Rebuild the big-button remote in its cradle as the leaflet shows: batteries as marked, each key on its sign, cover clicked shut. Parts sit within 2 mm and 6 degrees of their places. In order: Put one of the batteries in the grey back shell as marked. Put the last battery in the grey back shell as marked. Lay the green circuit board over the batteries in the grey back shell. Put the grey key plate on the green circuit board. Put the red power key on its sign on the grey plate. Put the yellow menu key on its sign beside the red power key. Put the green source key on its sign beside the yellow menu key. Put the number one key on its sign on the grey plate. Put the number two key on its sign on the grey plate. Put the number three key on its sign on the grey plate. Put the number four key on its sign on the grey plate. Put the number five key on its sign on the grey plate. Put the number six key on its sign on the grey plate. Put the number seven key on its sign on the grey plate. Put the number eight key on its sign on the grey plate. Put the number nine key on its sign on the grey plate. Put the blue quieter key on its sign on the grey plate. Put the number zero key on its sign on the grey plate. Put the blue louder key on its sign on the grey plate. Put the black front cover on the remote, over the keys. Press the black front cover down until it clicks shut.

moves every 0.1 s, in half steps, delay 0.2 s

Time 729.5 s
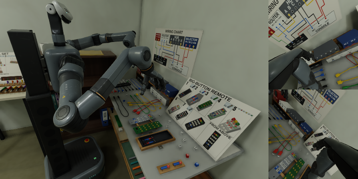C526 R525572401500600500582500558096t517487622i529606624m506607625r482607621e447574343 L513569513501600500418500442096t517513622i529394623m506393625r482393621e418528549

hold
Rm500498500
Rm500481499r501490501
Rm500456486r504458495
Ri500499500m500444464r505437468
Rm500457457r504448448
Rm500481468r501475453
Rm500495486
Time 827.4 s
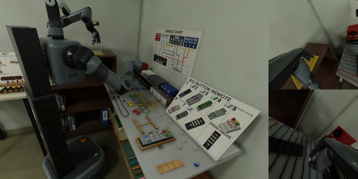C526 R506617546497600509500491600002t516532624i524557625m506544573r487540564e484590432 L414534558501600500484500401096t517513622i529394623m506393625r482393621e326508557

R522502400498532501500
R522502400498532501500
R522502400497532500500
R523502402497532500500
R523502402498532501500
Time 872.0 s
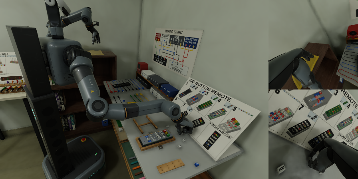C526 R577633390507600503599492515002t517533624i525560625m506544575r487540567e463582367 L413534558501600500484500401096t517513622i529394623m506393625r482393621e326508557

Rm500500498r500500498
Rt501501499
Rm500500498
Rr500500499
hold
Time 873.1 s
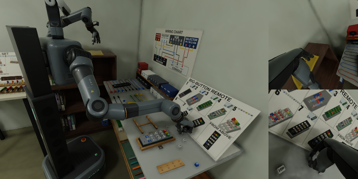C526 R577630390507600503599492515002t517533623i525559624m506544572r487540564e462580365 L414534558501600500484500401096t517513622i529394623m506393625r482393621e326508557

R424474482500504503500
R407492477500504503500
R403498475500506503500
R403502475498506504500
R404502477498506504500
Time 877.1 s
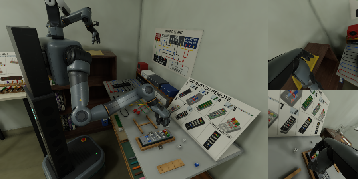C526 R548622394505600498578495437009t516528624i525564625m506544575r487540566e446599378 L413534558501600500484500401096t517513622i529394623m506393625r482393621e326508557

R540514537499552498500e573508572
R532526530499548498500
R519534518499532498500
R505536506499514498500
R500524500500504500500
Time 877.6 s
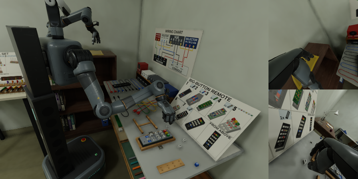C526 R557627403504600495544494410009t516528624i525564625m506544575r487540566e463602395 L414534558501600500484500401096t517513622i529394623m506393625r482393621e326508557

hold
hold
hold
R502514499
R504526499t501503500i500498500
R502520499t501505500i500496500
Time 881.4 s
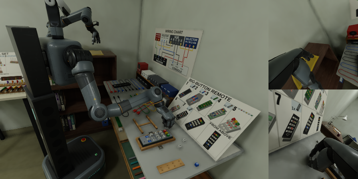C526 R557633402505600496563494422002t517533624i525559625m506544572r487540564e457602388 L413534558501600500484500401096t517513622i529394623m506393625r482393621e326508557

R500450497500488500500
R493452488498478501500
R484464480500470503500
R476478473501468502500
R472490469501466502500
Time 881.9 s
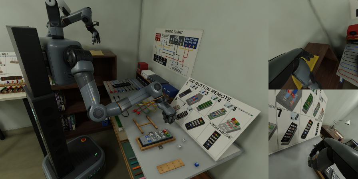C526 R556622400505600497574494433002t517533624i525559625m506544572r487540564e455599382 L414534558501600500484500401096t517513622i529394623m506393625r482393621e326508557

R469498468501466502500
R468500467501466502500
R468500467501466502500e445476454
R469500468501466502500e446472456
R469500468500466500500
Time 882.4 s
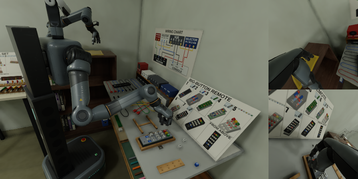C526 R547621391505600499592495461002t517533624i525559625m506544572r487540564e440595370 L414534558501600500484500401096t517513622i529394623m506393625r482393621e326508557

R468502467500468500500
R468502467500468503500
R470502465500466503500
R471500467501466502500
R468502467501470502500
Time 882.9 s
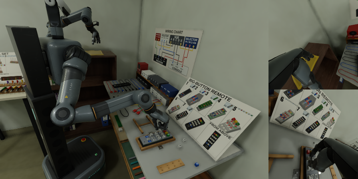C526 R539621382504600500600496492002t517533624i525559625m506544572r487540564e427586360 L413534558501600500484500401096t517513622i529394623m506393625r482393621e326508557

R468506467501480502500
R473512470500490500500
R485518481500496500500
R493522495
R500516500
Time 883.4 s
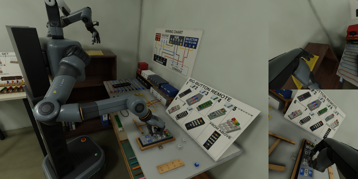C526 R532623374504600501600496509002t517533624i525559625m506544572r487540564e418580356 L413534558501600500484500401096t517513622i529394623m506393625r482393621e326508557

Rt499502499
hold
hold
hold
hold
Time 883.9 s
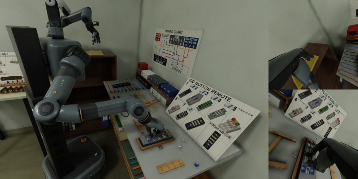C526 R532625374504600501600496509002t516534623i525559625m506544572r487540564e418580357 L413534558501600500484500401096t517513622i529394623m506393625r482393621e326508557

R500502500
R500504500t501501500
Ri500499500
Rt500499500i500501500
R497498500t500499500i500502500
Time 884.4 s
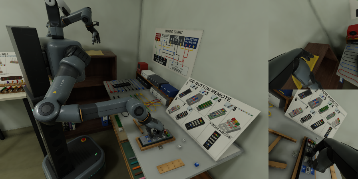C526 R532626374504600501600496509002t516533623i525559625m506544572r487540564e418580357 L413534558501600500484500401096t517513622i529394623m506393625r482393621e326508557

hold
R497498500t500499500
Ri500501500m500500501r500500501
Rm500500502r500500502
Rt501499500
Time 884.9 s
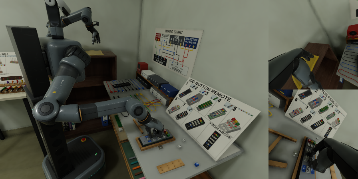C526 R531625374504600501600496509004t516532623i525561625m506544573r487540565e417580357 L413534558501600500484500401096t517513622i529394623m506393625r482393621e326508557

hold
R500496500m500500501r500500501
R500488500
R500480500
R505474496t500499500i500501500
R528482490502508499500
R554494487502518499500t500498500i500502500
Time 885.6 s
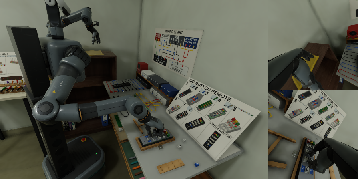C526 R531622374504600501600496509005t517531623i525562625m506544575r487540567e418579356 L414534558501600500484500401096t517513622i529394623m506393625r482393621e326508557

R575500481500524497500
R588502478500528497500
R591500476500530497500i500501500
R586502477499528496500e580512520
R576514480499526496500
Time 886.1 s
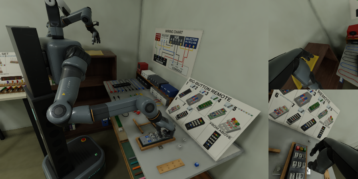C526 R549621369505600502599495489008t517529623i525564625m506544575r487540567e437585359 L414534558501600500484500401096t517513622i529394623m506393625r482393621e326508557

R560526485499524496500
R535536492497516497500
R513536497
R500524500499502498500
hold
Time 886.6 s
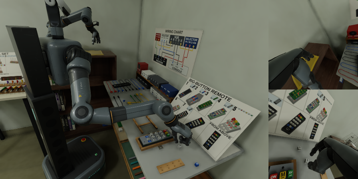C526 R565627365507600500595493470009t517529623i525564625m506544575r487540567e449588365 L414534558501600500484500401096t517513622i529394623m506393625r482393621e326508557

hold
hold
hold
hold
R500514500t500501500i500498500
R503526500m500500499r500500499
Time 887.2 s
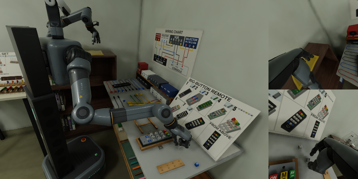C526 R565629365508600500595493469009t517529623i525564625m506544575r487540567e448589366 L414534558501600500484500401096t517513622i529394623m506393625r482393621e326508557

R503520500t500504500i499495500m500500501r500501500
Rt500504500i499495500m500500501
Rt500504500i499495500m500500501r500500501
Rt500504500i499494500
Rt500501500i500498499m500500499
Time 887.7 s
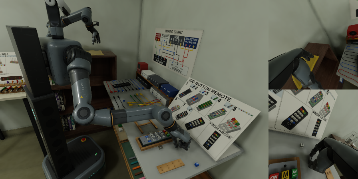C526 R565633365508600500595493469003t517532623i525559625m506544575r487541567e449590367 L413534558501600500484500401096t517513622i529394623m506393625r482393621e326508557

Ri500498499m500500498r500500498
hold
Rm500500498r500500498
hold
hold
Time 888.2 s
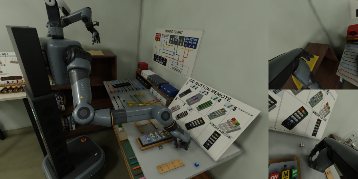C526 R565633365508600500595493469002t517533624i524558625m506544573r487540565e449590367 L413534558501600500484500401096t517513622i529394623m506393625r482393621e326508557

R500494500
R500484500500498500500
R498460501500494500500
R491444502500490500500
R464452506500482503500
R434468510500476503500
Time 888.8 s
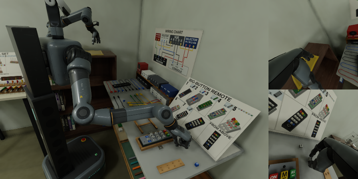C526 R565627365508600500596492472002t516532624i524558625m506544573r487540565e448587364 L414534558501600500484500401096t517513622i529394623m506393625r482393621e326508557

R418484512501472504500
R412496515501470504500
R416502514501472504500e422472476
R423504513501476504500
R438508509500484503500
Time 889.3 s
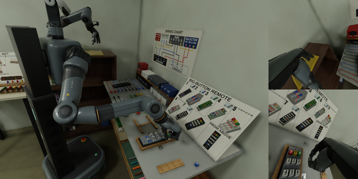C526 R545621368505600501600495496002t516532624i524558625m506544573r487540565e428581356 L413534558501600500484500401096t517513622i529394623m506393625r482393621e326508557

R457512507
R475520504501498502500
R494522502
R500516500
hold
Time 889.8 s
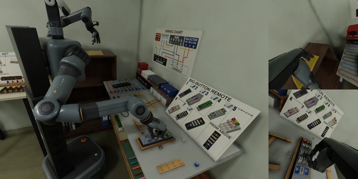C526 R533624370504600501600496506002t516532624i524558625m506544573r487540565e419580356 L413534558501600500484500401096t517513622i529394623m506393625r482393621e326507557

hold
hold
hold
R500500497
R500502497
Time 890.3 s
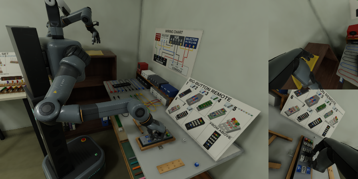C526 R533625370504600501600496506002t516532624i524558625m506544573r487540565e419580357 L413534558501600500484500401096t517513622i529394623m506393625r482393621e326507557

R499504498i500499500m500500499r500500499
Rm500500499
Rt500499500i500501500m500500501r500500501
Rt500498500i500501500m500500501r500500501
Rt500497500i500502500
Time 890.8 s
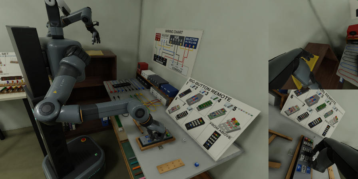C526 R533625370504600501600496506003t516532624i525559625m506544572r487540564e419580357 L413534558501600500484500401096t517513622i529394623m506393625r482393621e326507557

Ri500502500
hold
hold
hold
R499498498
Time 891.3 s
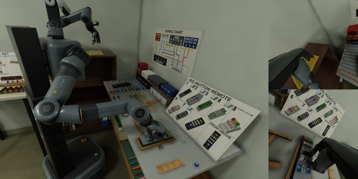C526 R533625370504600501600496506006t516529624i525561625m506544573r487540565e419580357 L413534558501600500484500401096t517513622i529394623m506393625r482393621e326507557

R497498500
R497498500t500501500i500501500
Rm500500501r500500501
hold
Rt500501500m500500502r500500501
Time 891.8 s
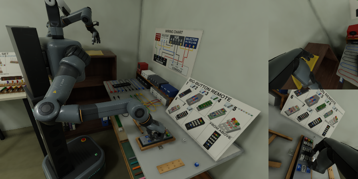C526 R533625370504600501600496506006t516530624i525562625m506544574r487540566e418580356 L414534558501600500484500401096t517513622i529394623m506393625r482393621e326507557

hold
R500496500
R500488500
R500480500
R503474497
R528482480
R556494465502500499500t500499500i500501500
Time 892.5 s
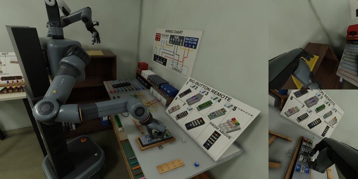C526 R533622370504600501600496506006t516531624i525562625m506544575r487540566e419578355 L414534558501600500484500401096t517513622i529394623m506393625r482393621e326507557

R578502453502502499500
R587502445500502497500t500498500i500502500
R590500443499502496500
R589498441
R587498443500504497500
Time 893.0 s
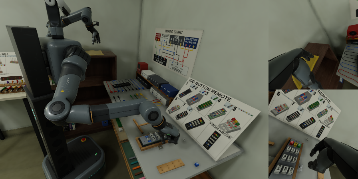C526 R551621359505600502600495505008t516529624i525563625m506544575r487540566e438577354 L414534558501600500484500401096t517513622i529394623m506393625r482393621e326507557

R586500444500504497500
R581510448499502496500
R570522454499502496500
R541534472
R515540490
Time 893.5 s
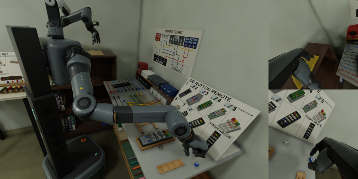C526 R574623344507600504600493503009t516529624i525564625m506544575r487540566e462573360 L414534558501600500484500401096t517513622i529394623m506393625r482393621e326507557

R502528499
hold
hold
hold
R500516500t501502500i500498500
